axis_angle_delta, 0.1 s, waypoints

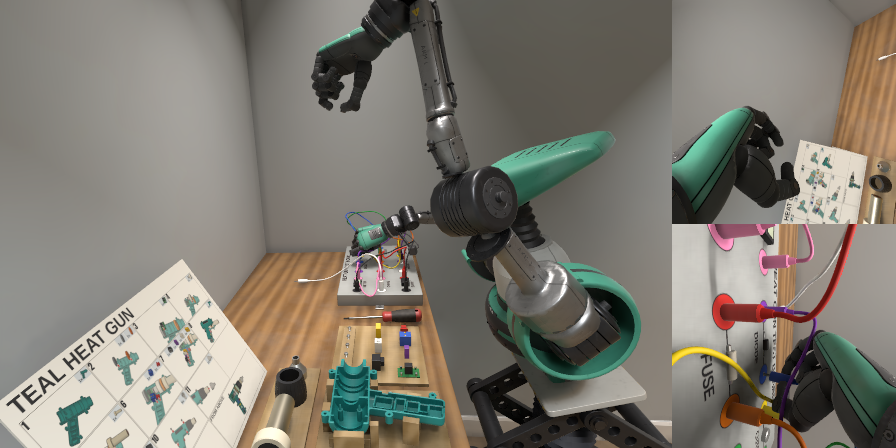R 474 -441 61, 44 -58 -68, 83 56 6, 1, tips 17 34 106, 19 57 108, 6 44 65, -10 42 58, -21 41 53. L 480 134 533, 34 20 -92, -72 68 -12, 13, tips 17 -27 107, 17 -66 107, 6 -44 75, -10 -40 66, -21 -39 59. Base. Camera 412 848 536, 10 -96 -27, -99 -9 -5

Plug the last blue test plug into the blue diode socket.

right position: 0.1 0.0 0.0; rotation: 0.52 0.85 -0.11 0.2; gripper: 0.0; thumb: 0.1 0.6 -0.2; index: 0.1 -0.7 -0.3; middle: 0.0 0.0 -0.1; ring: 0.0 0.0 -0.1; little: 0.0 0.1 -0.1
left position: 0.0 0.0 0.0; rotation: 0.87 0.48 0.05 0.4; gripper: 1.3; thumb: 0.0 0.1 0.0; index: 0.0 0.0 0.0; middle: -0.1 0.0 0.0; ring: 0.0 0.0 0.0; little: 0.0 0.0 0.0
base: 0.0 0.0 0.0
